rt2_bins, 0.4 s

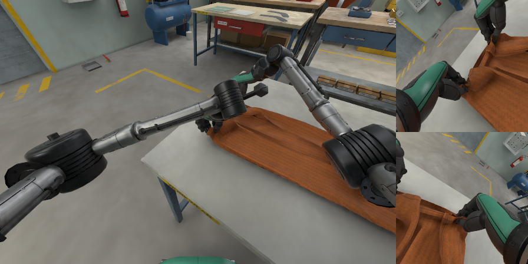R 692 -146 41, -7 5 -100, 62 78 -1, 0, tips 16 37 124, 22 50 126, 3 48 126, -13 47 122, -27 49 109. L 542 -55 42, 4 -11 -99, -90 -43 1, 0, tips 15 -36 124, 22 -50 126, 3 -50 126, -12 -47 122, -27 -49 109. Base. Head 0 36. Camera 177 0 420, 67 0 -74, 0 -100 0

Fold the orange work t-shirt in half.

0 127 106 146 131 123 128 255 128 128 128 128 128 128 128 128 128 128 128 128 128 128 128 118 113 147 130 125 129 255 128 128 128 128 128 128 128 128 128 128 128 128 128 128 128 128 128 128 128 128
